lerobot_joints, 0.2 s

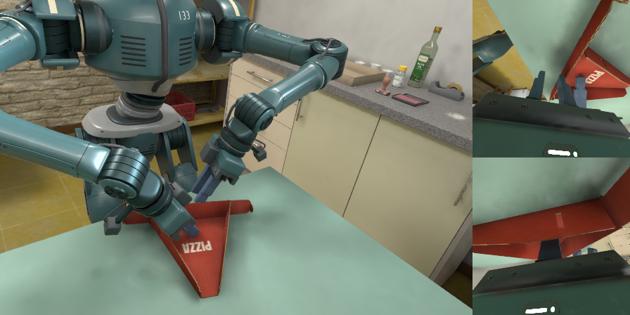R joints 80 42 -99 96 -71 47 -51, 460 -65 17, -2 60 -80, -100 -6 -1, 0. L joints 90 27 -104 102 -77 54 -37, 397 -17 48, -13 -43 -89, 96 -28 0, 26. Torso joints 376. Base. Camera 880 -305 466, -69 53 -49, 54 83 13
{"right_j1.pos": 79.7, "right_j2.pos": 41.6, "right_j3.pos": -99.3, "right_j4.pos": 96.2, "right_j5.pos": -71.1, "right_j6.pos": 47.2, "right_j7.pos": -51.5, "right_grip.pos": 0, "left_j1.pos": 89.9, "left_j2.pos": 26.6, "left_j3.pos": -104.1, "left_j4.pos": 102.4, "left_j5.pos": -76.6, "left_j6.pos": 53.8, "left_j7.pos": -37.4, "left_grip.pos": 23, "t1.pos": 376.4, "forward.pos": 0.0, "left.pos": 0.0, "turn_left.pos": 0.0}

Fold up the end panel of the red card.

{"right_j1.pos": 78.9, "right_j2.pos": 40.9, "right_j3.pos": -100.0, "right_j4.pos": 95.4, "right_j5.pos": -71.7, "right_j6.pos": 47.2, "right_j7.pos": -51.8, "right_grip.pos": 0, "left_j1.pos": 89.0, "left_j2.pos": 29.0, "left_j3.pos": -102.3, "left_j4.pos": 102.4, "left_j5.pos": -74.5, "left_j6.pos": 53.6, "left_j7.pos": -40.7, "left_grip.pos": 24, "t1.pos": 375.8, "forward.pos": -0.1, "left.pos": 0.1, "turn_left.pos": 0.0}
